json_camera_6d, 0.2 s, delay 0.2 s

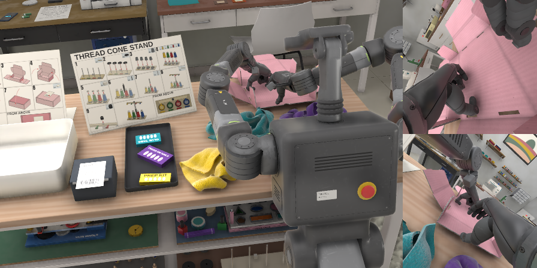R 271 -148 1616, -10 53 84, -22 -84 50, 52, tips 15 13 125, 21 80 126, 4 81 126, -13 81 122, -27 83 109. L 238 -183 1790, -1 73 69, -91 28 -30, 30, tips 16 -16 107, 16 -78 108, 6 -44 74, -10 -40 66, -22 -39 60. Base. Camera 856, -5 -83 -56
{"right": {"position": [0.271, -0.148, 1.616], "rotation": [-0.970, 0.139, -0.202, -0.224, -0.837, 0.500], "gripper": 0.052, "thumb": [0.015, 0.013, 0.125], "index": [0.021, 0.080, 0.126], "middle": [0.004, 0.081, 0.126], "ring": [-0.013, 0.081, 0.122], "little": [-0.027, 0.083, 0.109]}, "left": {"position": [0.238, -0.183, 1.790], "rotation": [0.413, 0.628, -0.659, -0.911, 0.279, -0.305], "gripper": 0.030, "thumb": [0.016, -0.016, 0.107], "index": [0.016, -0.078, 0.108], "middle": [0.006, -0.044, 0.074], "ring": [-0.010, -0.040, 0.066], "little": [-0.022, -0.039, 0.060]}, "base": [0.000, 0.000, 0.000]}

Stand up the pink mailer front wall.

{"right": {"position": [0.266, -0.143, 1.619], "rotation": [-0.979, 0.106, -0.173, -0.179, -0.851, 0.493], "gripper": 0.052, "thumb": [0.015, 0.013, 0.125], "index": [0.021, 0.081, 0.126], "middle": [0.004, 0.081, 0.126], "ring": [-0.013, 0.081, 0.122], "little": [-0.027, 0.083, 0.109]}, "left": {"position": [0.237, -0.176, 1.793], "rotation": [0.409, 0.627, -0.663, -0.912, 0.266, -0.311], "gripper": 0.032, "thumb": [0.015, -0.016, 0.107], "index": [0.016, -0.081, 0.109], "middle": [0.006, -0.044, 0.075], "ring": [-0.010, -0.041, 0.066], "little": [-0.022, -0.039, 0.060]}, "base": [0.000, 0.000, 0.000]}
